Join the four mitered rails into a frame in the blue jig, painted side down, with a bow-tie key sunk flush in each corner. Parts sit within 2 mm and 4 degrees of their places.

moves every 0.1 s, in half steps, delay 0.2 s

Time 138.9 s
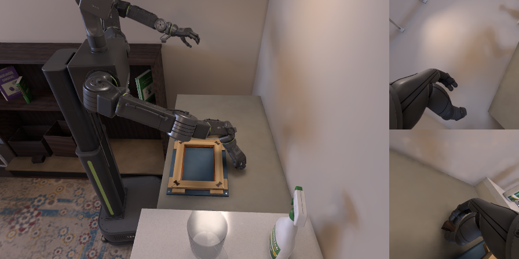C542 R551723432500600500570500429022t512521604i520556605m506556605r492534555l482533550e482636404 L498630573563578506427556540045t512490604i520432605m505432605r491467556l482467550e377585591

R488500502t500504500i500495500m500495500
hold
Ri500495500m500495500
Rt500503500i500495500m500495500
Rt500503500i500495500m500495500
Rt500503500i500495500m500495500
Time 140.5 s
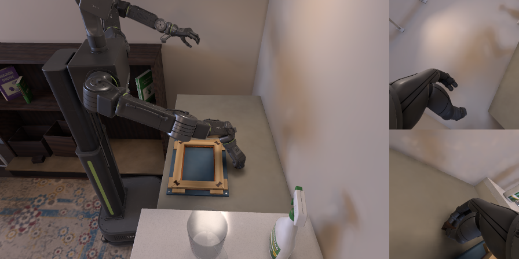C542 R551723432500600500570500429008t513527604i520548605m506548605r492533552l483533547e482636404 L498630573563578506427556540045t512490604i520432605m505432605r491467556l482467550e377585591

hold
Rr500500498l500500498
R490500504
hold
hold
Ri499495498r500501499l500501499
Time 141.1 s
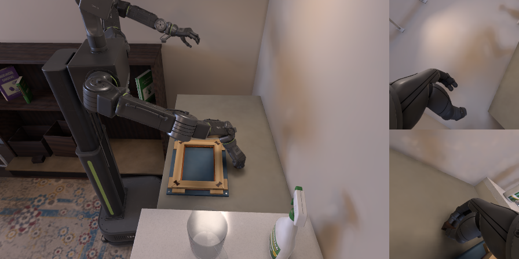C542 R551723432500600500570500429008t513527604i520547605m506548605r492533549l482533544e482636404 L498630573563578506427556540045t512490604i520432605m505432605r491467556l482467550e377585591

hold
R488500502
hold
R488496502r500501500l500501500
R490476498500496500500
R486454496500490498500e506480502
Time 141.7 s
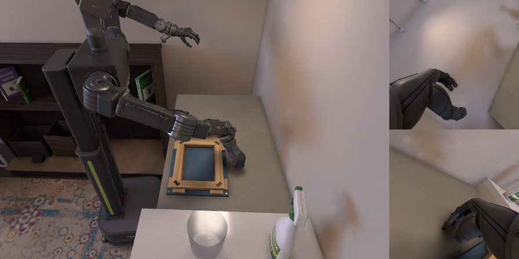C542 R551723432500600500570500429008t513527604i520547605m506548605r492534548l482534543e482636404 L498630573563578506427556540045t512490604i520432605m505432605r491467556l482467550e377585591

R474434491502478496500
R460424487500466492500m499494497r499501499
R451424479500460488500
R443430475498458484500
R435440472498458480500
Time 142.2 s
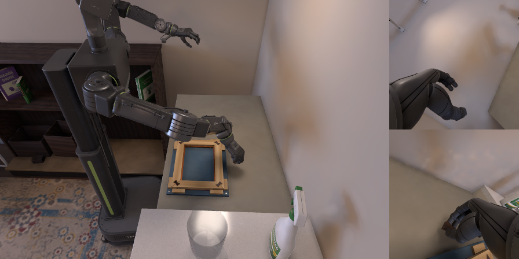C542 R548712431504600500579497439008t513527604i520547605m505548605r492535547l482535543e482628395 L498630573563578506427556540045t512490604i520432605m505432605r491467556l482467550e377585591

R429448472497460478500e470472435
R423456470495460478500
R419462468492460480500e454492431
R413468466490458482500e444508429
R407474464488458486500e434514426
